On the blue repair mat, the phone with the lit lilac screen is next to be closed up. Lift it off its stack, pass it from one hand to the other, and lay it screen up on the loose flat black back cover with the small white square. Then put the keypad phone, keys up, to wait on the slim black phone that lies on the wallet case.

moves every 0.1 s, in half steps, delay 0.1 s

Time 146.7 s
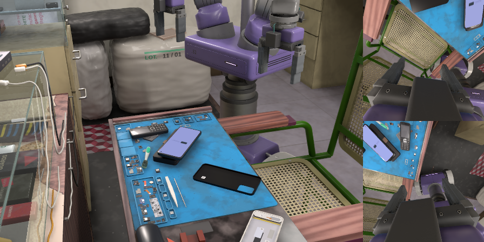C527 R491582553500600500437500577094e506500623 L563593489500600500437500577094e588500551

hold
R500506500 L500506500
R500520500e500518500 L500520500e500518500
R500536500e500536500 L500536500e500536500
R500542500e500546500 L500542500e501544502
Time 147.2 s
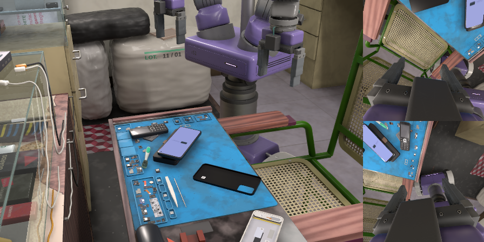C527 R491584553500600500436500577094e506501623 L563594489500600500437500577094e588501551

R500534500e501540502 L500534500e501538502
R500520500e501524502 L500520500e501524502
L500506500
hold
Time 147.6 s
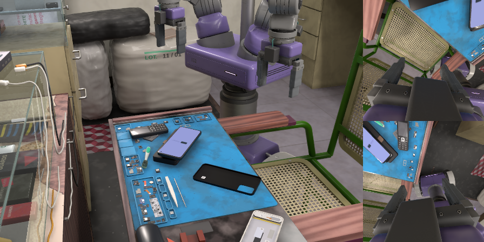C527 R491591553500600500437500577094e507509623 L563602490500600500437500577094e588509551

hold
hold
R500504497 L496500501
R505518477493494505500 L472490502502496499500
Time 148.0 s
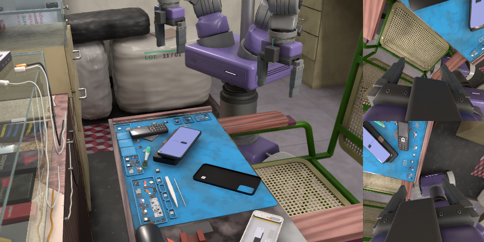C527 R491591553500600500437500577094e507509623 L563602489500600500437500577094e588509551

R513534452488486511500 L443480503505492497500
R518548428484480516500 L417472504505490494500
R520558415483476517500 L403468505505488494500
R524562409480474517500 L397464507505486494500
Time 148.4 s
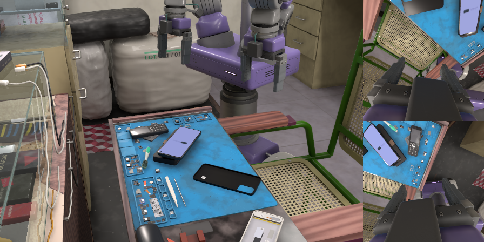C527 R494599542492599491429501570094e509512617 L550597490503600503432500573094e583510549

R525562407478474518500 L397464507508486494500
R525560407477474519500 L395464508508488494500
R525560407477474519500 L397464507508488494500
R523558408478474518500 L397464507505486494500
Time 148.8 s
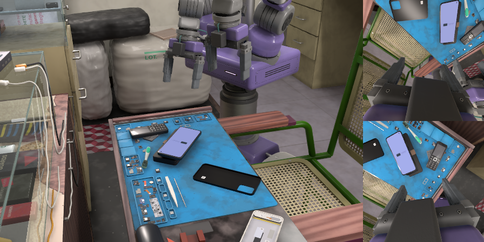C527 R499612522483595474417500555094e515521606 L527589492507599509425499566094e571515545

R524556412478474518500 L401466506505486494500
R521546429482480515500 L420472505505490497500
R515532448488486511500 L443480503503494498500
R509514471492492506500 L470490502502496499500
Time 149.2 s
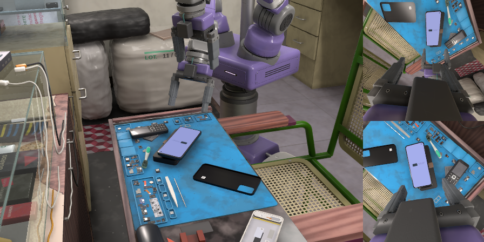C527 R503622507478589460409497542094e521533596 L510583493510599513420500560094e555524541

hold
R500500500 L500500500500500500500
R500500500500500500500
hold
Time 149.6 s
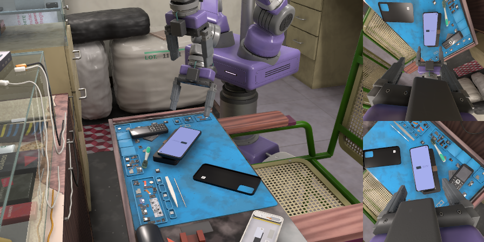C527 R504624504477587456408496539094e523535594 L506582493510598514419500559094e550527540

hold
hold
R494520492
R488544484
R488560479500500503500
